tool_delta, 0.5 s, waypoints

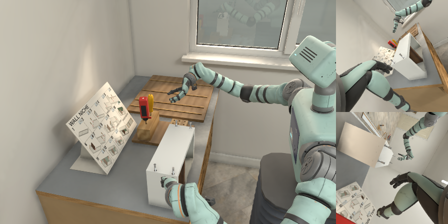R 2 631 1164, -90 40 -17, 16 -8 -98, 64, tips 12 1 104, 20 78 106, 5 78 105. L -3 677 593, -9 97 24, 34 26 -90, 81, tips 12 10 103, 20 -89 104, 5 -90 106. Base. Camera 912, -1 52 85, 100 2 0

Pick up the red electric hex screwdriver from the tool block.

R495490504493493488501t500500500i500500500m500500500 L500500500500500500500t500500500i500500500m500501500 B500500500
